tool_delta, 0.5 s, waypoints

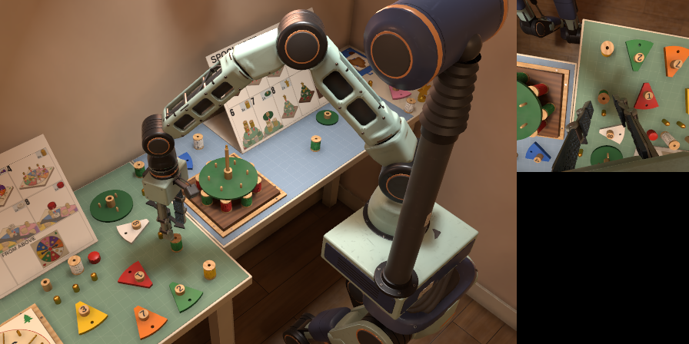R -202 1033 871, 1 100 0, -40 0 -91, 46. Base. Camera 1125, 0 70 71, 100 0 0

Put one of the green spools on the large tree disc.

R498502547500500500500
